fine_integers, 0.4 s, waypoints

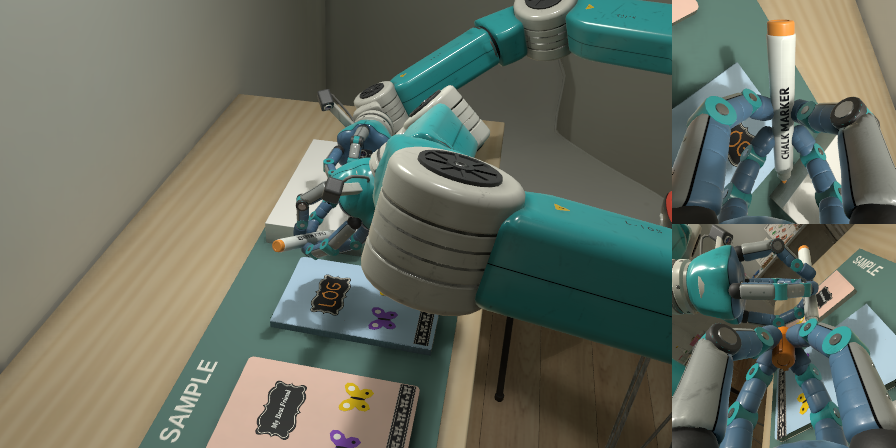R 535 -44 136, -8 100 -1, -1 -1 -100, 8, tips 0 -11 122, 11 0 123, 0 10 123, -10 0 123. L 549 71 121, 68 13 -72, 67 28 68, 16, tips 0 14 122, 16 0 121, 0 -16 122, -14 0 122. Camera 297 727 625, 26 -78 -57, -95 -32 0
53538,-4387,13562,-15793,-612,718,763,0,-1147,12183,1145,0,12264,0,957,12256,-989,0,12286,54914,7109,12109,14549,20564,7307,1604,0,1354,12175,1627,0,12124,0,-1589,12154,-1414,0,12164

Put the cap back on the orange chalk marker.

53524,-4383,13563,-15731,-623,696,0,-200,2236,8948,-2355,-600,9363,-500,-2646,8858,3107,-400,7686,53711,7154,12972,11954,23020,5103,108,200,-1545,9875,-2373,-100,8224,400,2418,8645,2287,-100,8665
